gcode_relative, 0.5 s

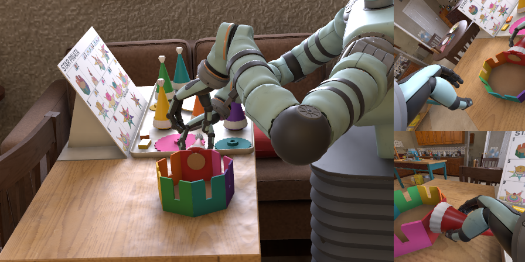R 459 46 59, -15 68 -71, 98 22 0, 40, tips 13 13 104, 17 68 106, 4 64 105. L 394 279 223, 0 0 -100, -100 5 0, 36, tips 13 -15 105, 18 -64 105, 3 -64 105. Base. Camera 39 1453 716, 26 -89 -38, -96 -26 -7

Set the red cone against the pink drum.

T1 G91 G1 X-24.2 Y-3.6 Z-12.3 A0.0 B0.3 C-11.9 S25.5
